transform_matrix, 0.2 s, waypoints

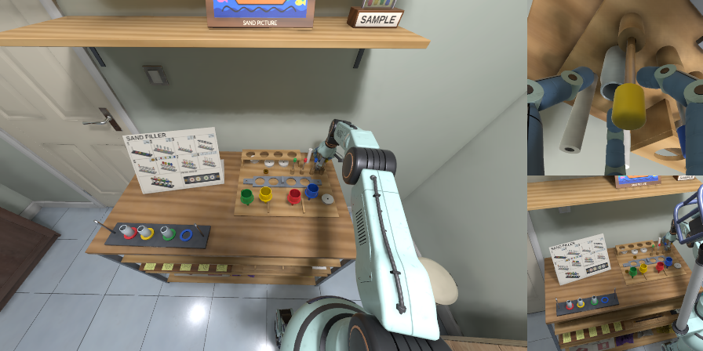R 736 -105 73, 20 5 -98, -12 99 3, 45, tips 0 -30 147, 26 15 146, -26 15 147. Base. Head 0 50. Camera 45 210 768, 64 0 -77, 0 -100 0
matrix: -0.972 -0.124 0.200 0.736 -0.115 0.992 0.052 -0.105 -0.205 0.027 -0.978 0.073; gripper: 0.045; thumb: 0.000 -0.030 0.147; index: 0.026 0.015 0.146; middle: -0.026 0.015 0.147
base: 0.000 0.000 0.000
head: 0.000 0.871

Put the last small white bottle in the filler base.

matrix: -0.972 -0.123 0.202 0.736 -0.115 0.992 0.051 -0.105 -0.206 0.027 -0.978 0.057; gripper: 0.044
head: -0.003 0.870
